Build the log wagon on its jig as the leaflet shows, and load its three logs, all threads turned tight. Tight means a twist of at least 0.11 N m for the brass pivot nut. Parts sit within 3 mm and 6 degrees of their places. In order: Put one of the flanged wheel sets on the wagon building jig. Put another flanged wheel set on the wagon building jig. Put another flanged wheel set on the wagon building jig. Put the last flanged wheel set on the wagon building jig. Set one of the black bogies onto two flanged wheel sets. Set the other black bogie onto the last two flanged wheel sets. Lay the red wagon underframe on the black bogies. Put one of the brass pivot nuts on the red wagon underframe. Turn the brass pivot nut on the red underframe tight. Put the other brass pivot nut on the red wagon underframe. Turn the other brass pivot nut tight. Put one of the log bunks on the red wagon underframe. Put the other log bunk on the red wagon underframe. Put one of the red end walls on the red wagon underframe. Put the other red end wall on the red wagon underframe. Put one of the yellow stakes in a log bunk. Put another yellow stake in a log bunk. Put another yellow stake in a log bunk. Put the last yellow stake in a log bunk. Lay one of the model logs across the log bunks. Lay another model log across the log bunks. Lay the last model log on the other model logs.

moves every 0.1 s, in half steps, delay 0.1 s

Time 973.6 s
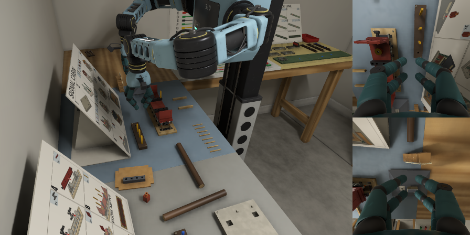C535 R450622520501600500465500594015t519484631i519516631m481515631r481484631e473554591 L469621441501600499405500468016t519516631i519484631m481484631r481516631e512548382

L486556464
L496536486
L501518496499500502500
hold
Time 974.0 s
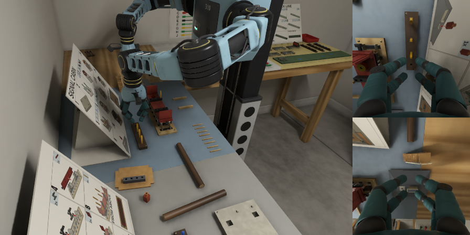C535 R450622519501600500465500594015t519484631i519516631m481515631r481484631e473554591 L466630435501600500405501469016t519516631i519484631m481484631r481516631e515552380

hold
hold
L503512500496500502500
L504524501494500500500
L504532501493500499500
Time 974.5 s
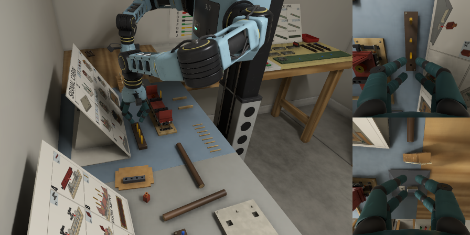C535 R450622520501600500465500594015t519484631i519516631m481515631r481484631e473554591 L466630434500600499405500469016t519516631i519484631m481484631r481516631e515553380

L504532501
L504524501497500500500
hold
hold
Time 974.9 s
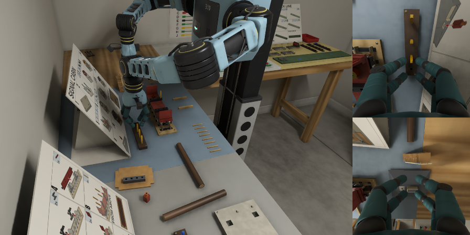C535 R450622520501600500465500594015t519484631i519516631m481515631r481484631e473554591 L467636435501600496405499469016t519516631i519484631m481484631r481516631e513555382

Lt500495500i500505500m500505500r500496500
hold
Lt500495500i500505500m500505500r500496500
Lt500495500i500505500m500505500r500496500
